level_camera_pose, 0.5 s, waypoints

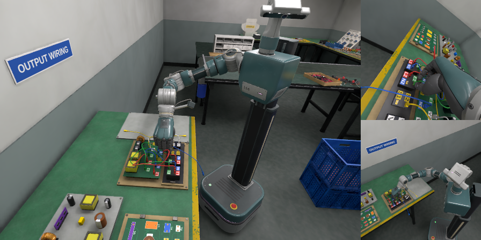R -16 536 598, 12 99 -8, -15 -6 -99, 1, tips 15 35 125, 16 58 125, 6 44 74, -10 40 66, -21 39 60. Base. Camera 1425, 3 54 84, 100 -5 0
R496634400512599492485494401001t500500500i500500500m500500500r500500500l500500500 B500500500

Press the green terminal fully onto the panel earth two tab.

R496636399512599492485494401001i501500500
